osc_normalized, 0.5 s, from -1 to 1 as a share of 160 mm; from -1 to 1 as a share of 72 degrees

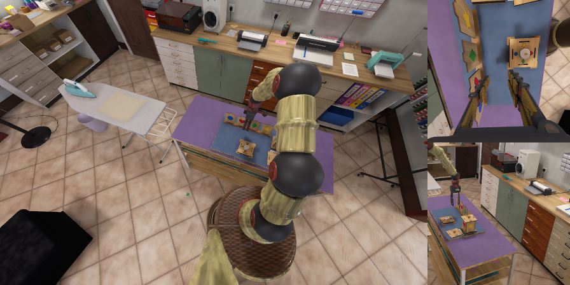R 629 -48 173, 0 0 -100, -93 36 0, 47. Base. Head 0 62. Camera 44 191 1022, 46 0 -89, 0 -100 0

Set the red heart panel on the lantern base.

[0.479, 0.055, 0.133, 0.000, 0.000, 0.000, 0.29, 0.000, 0.000, 0.000, 0.000, 0.000]
